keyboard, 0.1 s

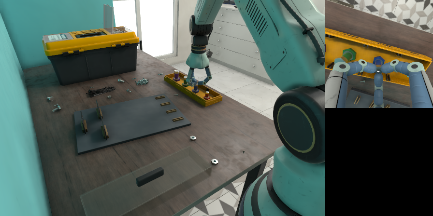R 143 412 847, 1 100 1, 30 1 -95, 12, tips 0 -15 131, 12 7 131, -12 6 131. Base. Camera 453, -1 53 85, 100 1 0

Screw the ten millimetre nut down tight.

> q6 z7 thumb 0 -2 0 index 2 1 0 middle -2 1 0
